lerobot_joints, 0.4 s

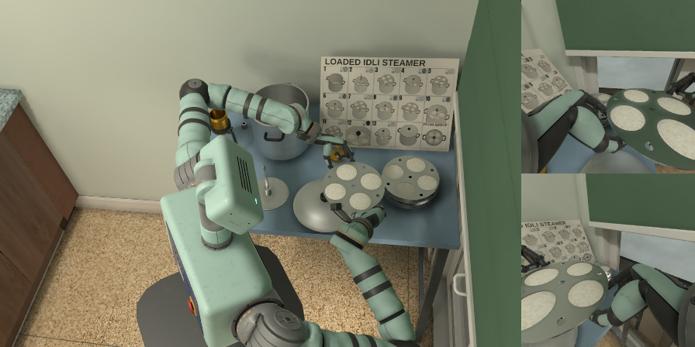R joints 58 35 -54 128 49 -92 140, 438 48 179, 11 70 -71, 99 -13 2, 28, tips 13 11 104, 13 68 105, 5 37 63. L joints 40 89 -42 122 101 -27 54, 457 211 180, -6 -71 -71, -99 10 -2, 26, tips 12 -12 104, 13 -66 105, 5 -37 61. Torso joints 249. Base. Camera -11 -649 1412, 16 60 -78, 91 -39 -12
{"right_j1.pos": 57.7, "right_j2.pos": 34.5, "right_j3.pos": -53.9, "right_j4.pos": 127.9, "right_j5.pos": 49.2, "right_j6.pos": -92.2, "right_j7.pos": 139.8, "right_grip.pos": 35, "right_thumb_x.pos": 12.7, "right_thumb_y.pos": 11.4, "right_thumb_z.pos": 104.2, "right_index_x.pos": 12.7, "right_index_y.pos": 67.7, "right_index_z.pos": 105.0, "right_middle_x.pos": 5.3, "right_middle_y.pos": 36.8, "right_middle_z.pos": 62.7, "left_j1.pos": 39.6, "left_j2.pos": 88.9, "left_j3.pos": -42.2, "left_j4.pos": 122.2, "left_j5.pos": 100.9, "left_j6.pos": -27.1, "left_j7.pos": 54.3, "left_grip.pos": 33, "left_thumb_x.pos": 12.4, "left_thumb_y.pos": -12.5, "left_thumb_z.pos": 104.1, "left_index_x.pos": 12.7, "left_index_y.pos": -66.0, "left_index_z.pos": 105.1, "left_middle_x.pos": 5.3, "left_middle_y.pos": -36.6, "left_middle_z.pos": 60.9, "t1.pos": 249.3, "forward.pos": 0.0, "left.pos": 0.0, "turn_left.pos": 0.0}

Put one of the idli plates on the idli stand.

{"right_j1.pos": 57.7, "right_j2.pos": 34.6, "right_j3.pos": -53.8, "right_j4.pos": 128.3, "right_j5.pos": 49.6, "right_j6.pos": -92.6, "right_j7.pos": 140.1, "right_grip.pos": 36, "right_thumb_x.pos": 12.7, "right_thumb_y.pos": 10.6, "right_thumb_z.pos": 104.2, "right_index_x.pos": 12.8, "right_index_y.pos": 68.0, "right_index_z.pos": 105.1, "right_middle_x.pos": 5.3, "right_middle_y.pos": 36.8, "right_middle_z.pos": 62.9, "left_j1.pos": 39.7, "left_j2.pos": 88.9, "left_j3.pos": -42.3, "left_j4.pos": 122.5, "left_j5.pos": 100.3, "left_j6.pos": -27.1, "left_j7.pos": 55.0, "left_grip.pos": 33, "left_thumb_x.pos": 13.2, "left_thumb_y.pos": -12.1, "left_thumb_z.pos": 104.2, "left_index_x.pos": 12.9, "left_index_y.pos": -66.0, "left_index_z.pos": 105.1, "left_middle_x.pos": 5.4, "left_middle_y.pos": -36.6, "left_middle_z.pos": 60.4, "t1.pos": 249.3, "forward.pos": 0.0, "left.pos": 0.0, "turn_left.pos": 0.0}
